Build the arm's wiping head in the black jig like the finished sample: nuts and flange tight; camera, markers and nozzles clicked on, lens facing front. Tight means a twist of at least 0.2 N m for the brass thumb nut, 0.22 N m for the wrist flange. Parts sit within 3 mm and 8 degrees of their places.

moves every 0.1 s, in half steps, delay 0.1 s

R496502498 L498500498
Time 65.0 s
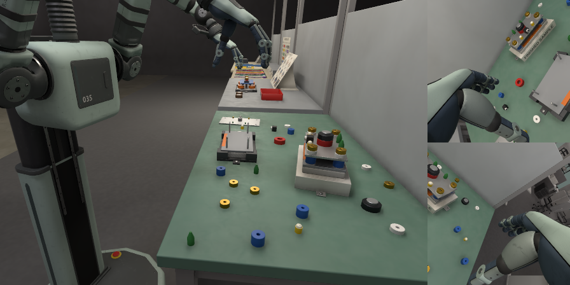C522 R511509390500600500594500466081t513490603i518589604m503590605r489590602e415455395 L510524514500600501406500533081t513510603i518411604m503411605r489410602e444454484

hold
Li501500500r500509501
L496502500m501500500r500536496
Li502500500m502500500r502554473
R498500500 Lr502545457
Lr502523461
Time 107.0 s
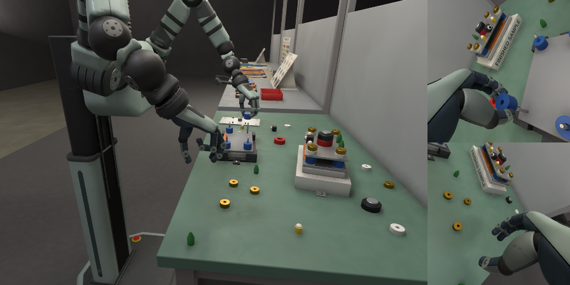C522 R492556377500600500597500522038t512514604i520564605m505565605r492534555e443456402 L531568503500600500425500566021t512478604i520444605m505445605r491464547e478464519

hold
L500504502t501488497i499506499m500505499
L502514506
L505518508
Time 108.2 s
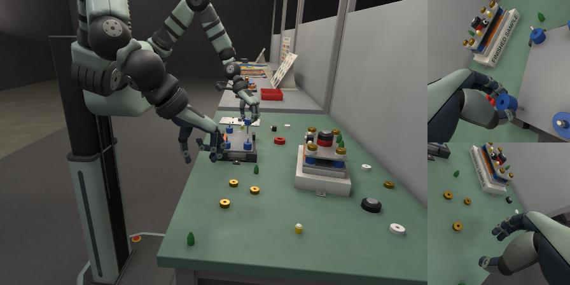C522 R491556377500600500597500522038t512514604i520564605m505565605r492534555e443456402 L532574504500600500425500566022t513478605i520444606m505444605r491464547e483467520

hold
hold
Lt501491498i499505498
L500502504
hold
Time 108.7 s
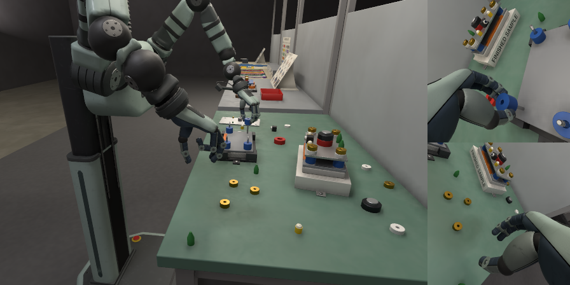C522 R491556377500600500597500522038t512514604i520564605m505565605r492534555e443456402 L532574504500600500425500566021t513478604i520444605m505444605r491464547e483467520

L498502502t501489497i499506498m500505498
Lt501488497
L498504502t501487497i499507499m500506498
L498516502
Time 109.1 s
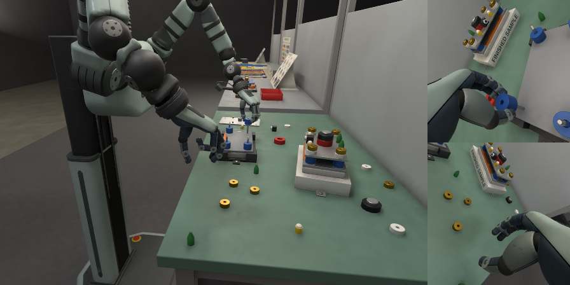C522 R491556377500600500597500522038t512514604i520564605m505565605r492534555e443456402 L532574504500600499425500566021t513478604i520444605m505445605r491464547e483467520

L498532502
L498538502t500488497i499508498
L500536502e522524492
L498528502t500490497i500507498m501505498
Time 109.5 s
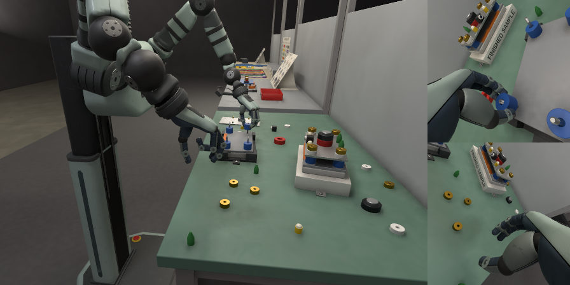C522 R492556377500600500597500522038t512514604i520564605m505565605r492534555e443456402 L532580504500600499425500566021t513478604i520444606m505445605r491464547e486471520

L498520502t500493498i500505499m500503499
L498512502t500497500i500501500m500501500
L498508502t501500500i499499500m499500500
Li499499500m500499500
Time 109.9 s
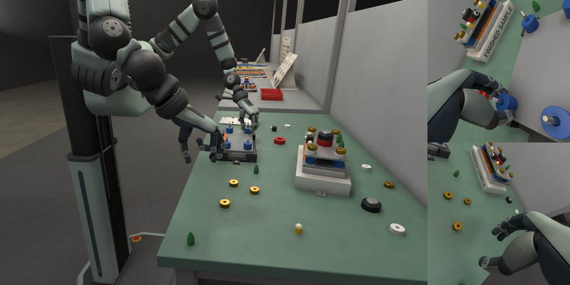C522 R491556377500600500597500522038t512514604i520564605m505565605r492534555e443456402 L533583504500600499425500566022t512479605i520444606m505444605r491464547e489474519

Lt501500500i499499500
Lt500501500i500499500m500498500
Lt500503500i500497500m500497500
Lt500507500i500492500m500493500r500501502
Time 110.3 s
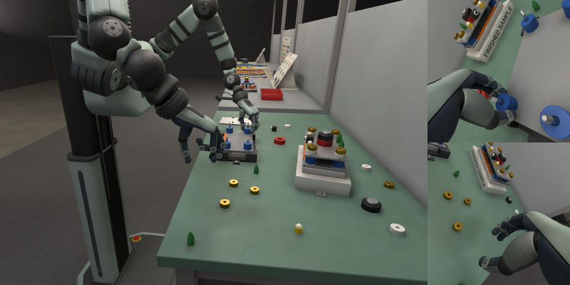C522 R491556377500600500597500522038t512514604i520564605m505565605r492534555e443456402 L532583504500600500425500566025t513480605i519442606m505443605r491464547e489474519

Li500493500m500493500r500502505
Lt500504500i500496500r500502506
Lr500502505
L498488502r500501504
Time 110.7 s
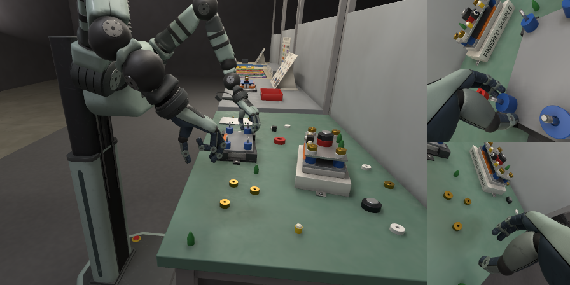C522 R491556377500600500597500522038t512514604i520564605m505565605r492534555e443456402 L532584504500600499425500566038t513486605i520435606m505436605r492466552e489474519

L498458502
L497438514500506500500t500498500i500501500r500500502
L497442540500518498500t500493499i500504499m500502499
L497462568500528498500t500499500i500502500m501501500
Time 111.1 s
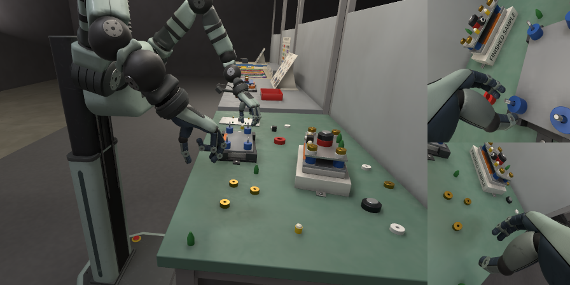C522 R491556377500600500597500522038t512514604i520564605m505565605r492534555e443456402 L532575506500600500427500568037t513485605i520435606m505435605r492467555e485469520

L500486588500534500500t500497500i500503500m500501500
L501504596500536500500t500502500i501500500m500501500
L499514596500538500500m500501500
L497516594500538500500i500499500
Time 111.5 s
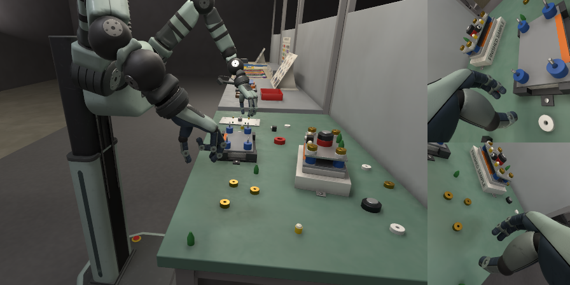C522 R492556377500600500597500522038t512514604i520564605m505565605r492534555e443456402 L533572523500600500446500584033t513483604i520438605m505437605r492467555e486468536

L494516593500538500500
L495518595500538500500
L497518596500538500500
L497520594500536500500
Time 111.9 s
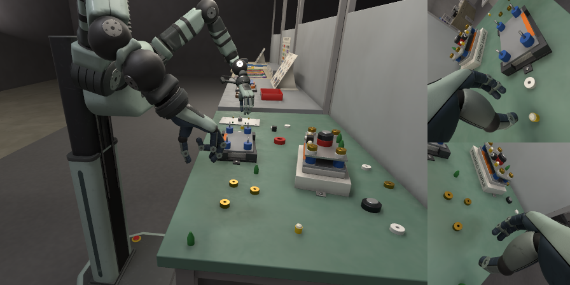C522 R491556377500600500597500522038t512514604i520564605m505565605r492534555e443456402 L532575543500600499471500596034t513484604i520437606m505437605r492466555e491475552

L496520592500536500500
L496522588500536500500
L496522582500538500500
L497524566500538498500
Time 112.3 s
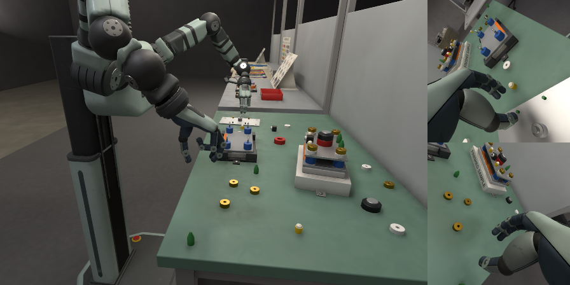C522 R492556377500600500597500522038t512514604i520564605m505565605r492534555e443456402 L532579562499600499498501600034t513484604i520437606m505437605r492466555e493487566

L497524544502536498500
L498520522502530500500
R498502498 L498510506
L498504500500504500500
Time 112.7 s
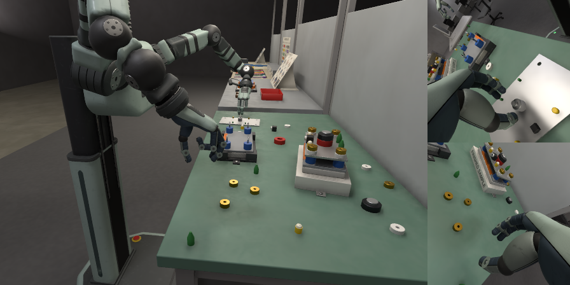C522 R492556378500600500597500522038t512514604i520564605m505565605r492534555e443456402 L532583570499600500522500598034t513484604i520437606m505437605r492466555e494498574

hold
hold
L498500498
hold
L498500496
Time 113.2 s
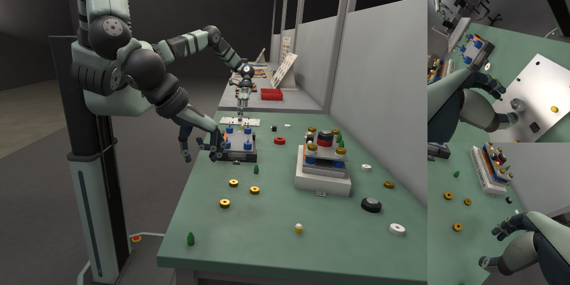C522 R491556378500600500597500522038t512514604i520564605m505565605r492534555e443456402 L532583570499600500522500598034t513484604i520437606m505437605r492466555e494499574

L498500494
L498500496
hold
hold
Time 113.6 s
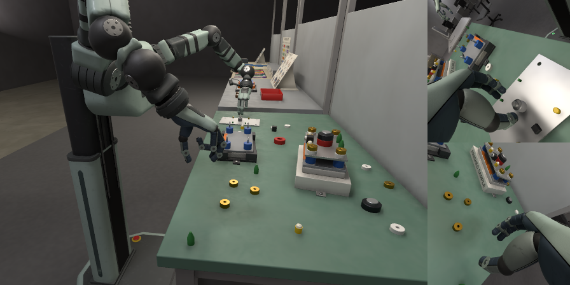C522 R492556377500600500597500522038t512514604i520564605m505565605r492534555e443456402 L532583570499600500522500598034t513484604i520437606m505437605r492466555e494498574

L494512500
L492524499
L492534499
L494534498t500499500i500502500m500501500
L496530498t500495500i500506500m500505500
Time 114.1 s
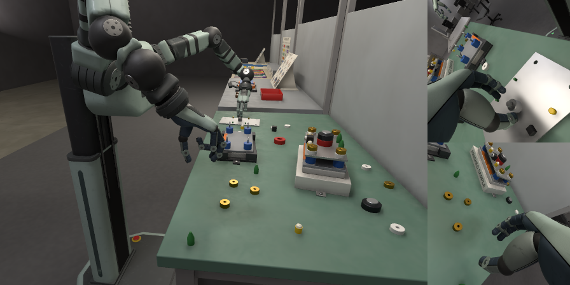C522 R491556377500600500597500522038t512514604i520564605m505565605r492534555e443456402 L531587570499600500522501598034t513484604i520437606m505437605r492466555e495501574

L498520498t500492500i500509500m500508500
L498510500t500489500i500506500m500510500
Lt500496500i500506500m500505500
Lt500497500i500505500m500505500
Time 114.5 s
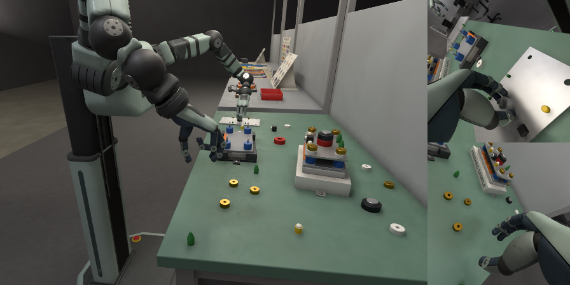C522 R492556378500600500597500522038t512514604i520564605m505565605r492534555e443456402 L531591570499600500522500598020t513477604i520445606m505444605r492466555e496504574

Lt500500499i500502500m500501500
L498502498t500495499i500502499m500502499r500500499
Lt501491497i499504498m500504498r500500497
hold
Lt501490497i499505498m500505498
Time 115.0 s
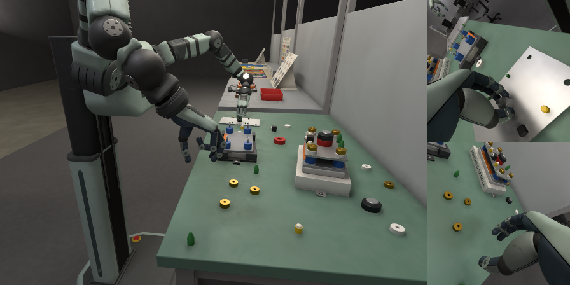C522 R492556377500600500597500522038t512514604i520564605m505565605r492534555e443456402 L531592570499600500522500598015t513475604i520448605m505447605r492466554e496504574

Lr500500498
Lr500500498e492490507
Lr500500498e485482513
Lr500500498e479480519
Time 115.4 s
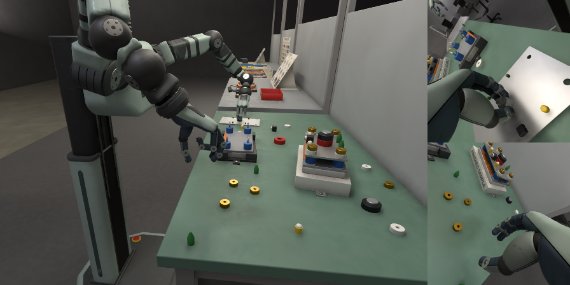C522 R492556377500600500597500522038t512514604i520564605m505565605r492534555e443456402 L531592570499600500522500598014t513474604i520448605m505448605r492466551e496503574

Lr500500498e479482519
Le479484519
Le481486517
Lt501489497m500505498r500499499e481488515
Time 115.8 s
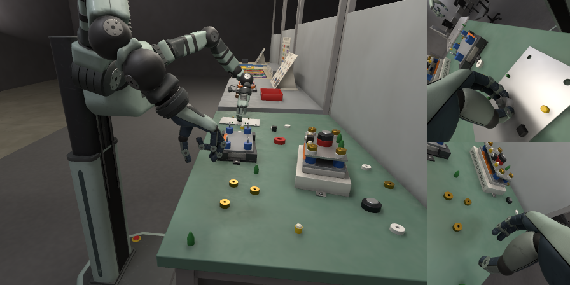C522 R491556378500600500597500522038t512514604i520564605m505565605r492534555e443456402 L531592570499600499522501598014t513474604i520448605m505448605r492466549e491499578

L500500500e481492515
Li499505499r500499499e481496517
Lm499506498r500499499e483498517
Lt500488497i499506499e485502517
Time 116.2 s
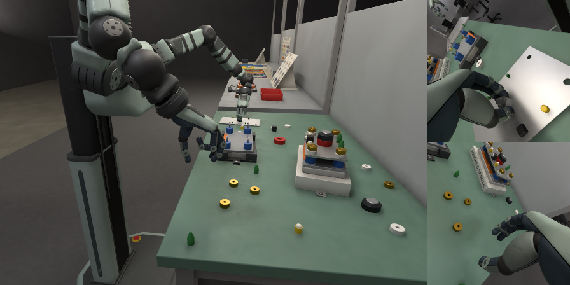C522 R491556377500600500597500522038t512514604i520564605m505565605r492534555e443456402 L531592570499600499522501598013t513474604i520448605m506448605r492465548e488498582

L498482498502494500500i499506498r500499499
L498452496502486500500r500499499
L499426484500476498500t501488496e455450515
L496416470500468500500e443448520
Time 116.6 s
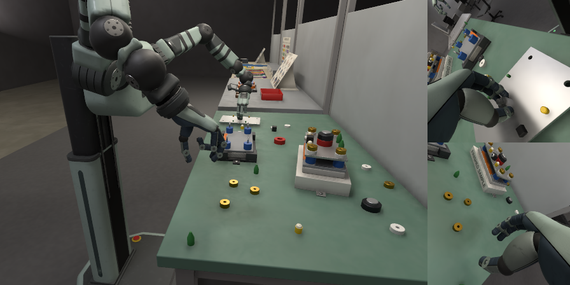C522 R492556378500600500597500522038t512514604i520564605m505565605r492534555e443456402 L531588570499600500517500599013t512474604i520448605m505448605r492464547e483495585

L495420450500462500500e443452516
L496432436500460500500
L497448424500460500500
L496460416500462500500
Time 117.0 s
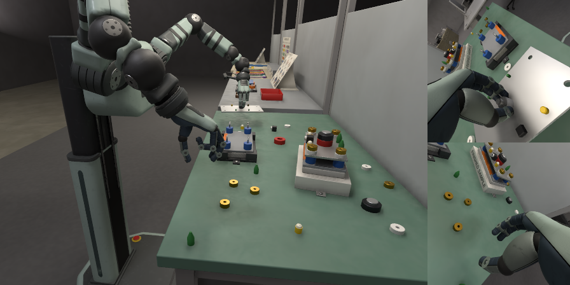C522 R491556378500600500597500522038t512514604i520564605m505565605r492534555e443456402 L531572561500600500491500600013t512473604i520448605m505448605r492464547e472485589

L496470412498462500500
L494476410498460500500
L494480408500460500500
L494484408500460500500
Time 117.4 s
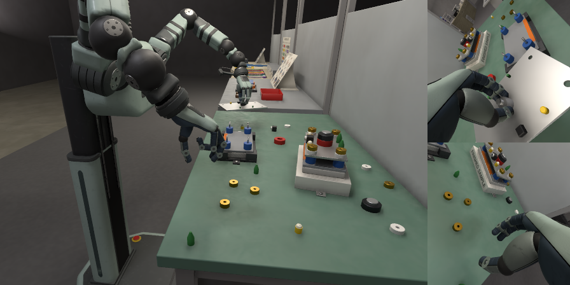C522 R492556378500600500597500522038t512514604i520564605m505565605r492534555e443456402 L530566543500600500464500593013t512473604i520448605m505448605r492464547e467480589

L494486408498460500500
L496488408498460500500
L496486408498462500500
L494488408500462500500
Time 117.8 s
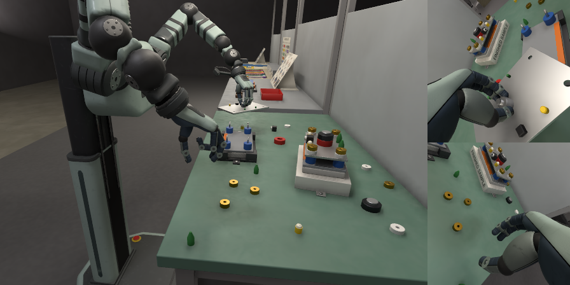C522 R492556377500600500597500522038t512514604i520564605m505565605r492534555e443456403 L529563524500600500438500579013t512473604i520448605m505448605r492464547e470475581

L493488406500460500500e534462411
L494492408498460500500e533462397
L494494408498460500500e528464384
L494500408498460500500e521472370
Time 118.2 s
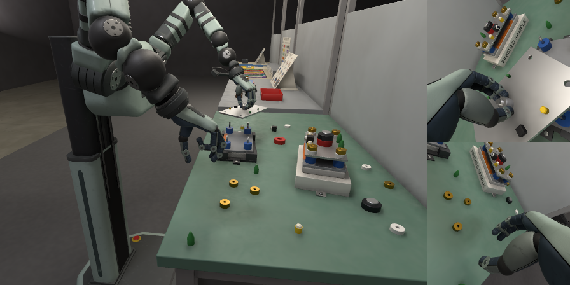C522 R492556377500600500598500522038t512514604i520564605m505565605r492534555e443456402 L528561505500600500419500559013t512473604i520448605m505448605r492464547e477467563

L494512416498460500500e517486368
L495522430500460500500e515498375
L497528454500460500500e513508393
L496530476498460500500e508514415
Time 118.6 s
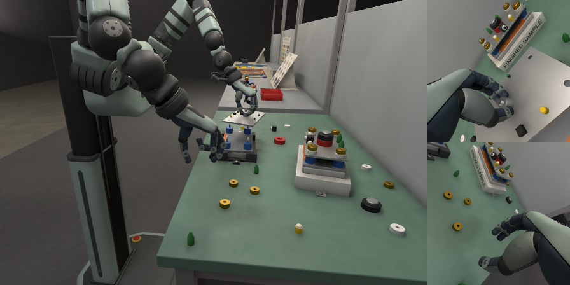C522 R491556377500600500598500522038t512514604i520564605m505565605r492534555e443456402 L527563487500600500406500533013t512473604i520448605m505448605r492464547e481463536

L498522494498470500500
L498510502
L498500504500496498500
hold
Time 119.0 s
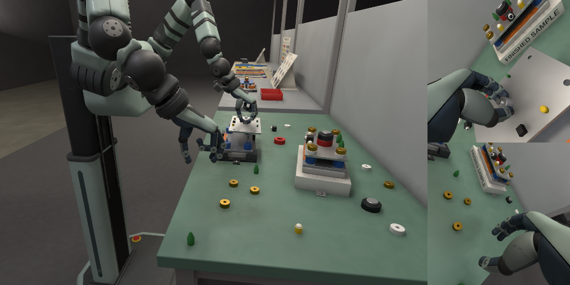C522 R492556377500600500597500522038t512514604i520564605m505565605r492534555e443456403 L527568484500600500401500514013t512473604i520448605m505448605r492464547e482465524

L498498502
hold
hold
L498500504
